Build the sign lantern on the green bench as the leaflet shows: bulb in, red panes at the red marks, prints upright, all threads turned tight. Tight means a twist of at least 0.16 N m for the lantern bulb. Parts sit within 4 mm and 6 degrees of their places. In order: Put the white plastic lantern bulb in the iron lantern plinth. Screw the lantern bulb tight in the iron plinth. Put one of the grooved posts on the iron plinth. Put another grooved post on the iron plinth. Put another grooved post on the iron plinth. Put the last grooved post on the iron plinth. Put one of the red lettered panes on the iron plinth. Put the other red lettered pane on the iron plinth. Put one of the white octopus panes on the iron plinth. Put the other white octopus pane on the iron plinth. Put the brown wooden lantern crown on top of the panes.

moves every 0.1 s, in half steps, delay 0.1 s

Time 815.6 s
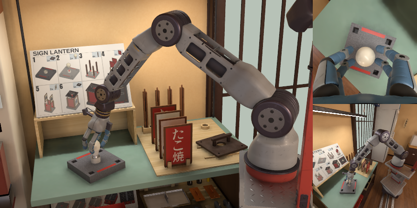C522 R427686598469594511544504589051t518466646i518534646m482534647r482466646e508562560

R496498500488488467500
R496500500491488468500
R496500500494484468500
R498500501499452479500
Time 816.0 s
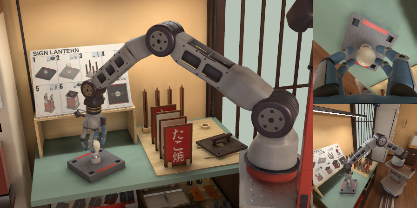C522 R427686598494600501536501593051t518466646i518534646m482534647r482466646e503570562

R498500501499416491500
R500498500499396498500
R499502498500392500500
R499500498501392502500
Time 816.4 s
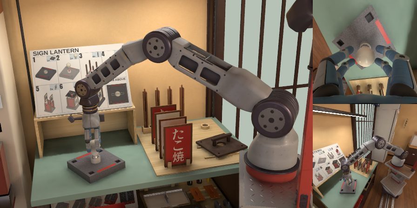C522 R427686598501600500478500598051t518466646i518534646m482534647r482466646e500576562

R500500500500392500500
R500500500500392500500
R500500500500392500500
R500500500498392501500
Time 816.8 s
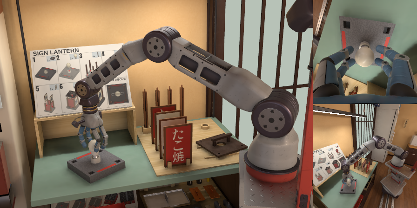C522 R427686598500600500416500555052t518466646i518534646m482534647r482466646e500575562

R500500500499392498500
R500500500500392500500
R500502500500392500500
R501500502500392500500
